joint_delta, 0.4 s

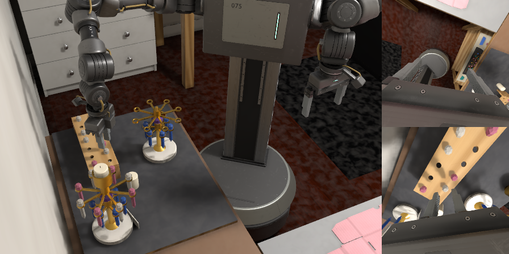R joints 108 44 -127 90 -66 14 48, 551 -404 136, -1 0 -100, -100 6 1, 30. L joints 140 34 -125 128 -62 29 -139, 420 248 312, 0 0 -100, 67 -74 0, 110. Torso joints 685. Base. Camera 1465 125 1116, -72 -19 -67, -25 97 0

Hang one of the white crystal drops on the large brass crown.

R483502501500516483498500 B500500500
